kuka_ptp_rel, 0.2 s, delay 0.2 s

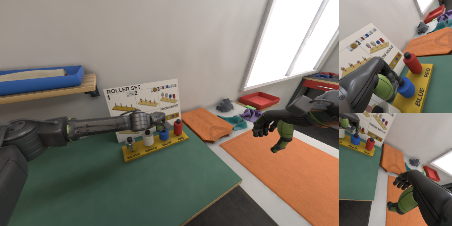R joints 88 76 -49 127 -93 96 -136, 378 -299 231, -1 0 -100, 100 9 -1, 49, tips 14 15 124, 21 79 125, 4 79 125, -13 80 122, -28 81 110. L joints 96 32 -100 99 41 -48 74, 601 34 103, 30 -18 -94, -90 28 -34, 0, tips 21 -44 80, 17 -51 125, 6 -43 74, -10 -40 66, -22 -39 60. Torso joints 352. Base. Head 0 32. Camera 109 0 495, 85 0 -52, 0 -100 0

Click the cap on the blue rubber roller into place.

R: PTP_REL {A1 0.05, A2 -0.01, A3 0.03, A4 -0.03, A5 0.05, A6 0.06, A7 -0.02}
R: GRIP(49.6)
L: PTP_REL {A1 1.51, A2 -0.37, A3 -1.41, A4 -0.23, A5 0.76, A6 0.63, A7 0.70}
L: SET_index({index_x 1.0, index_y 4.0, index_z -1.8})
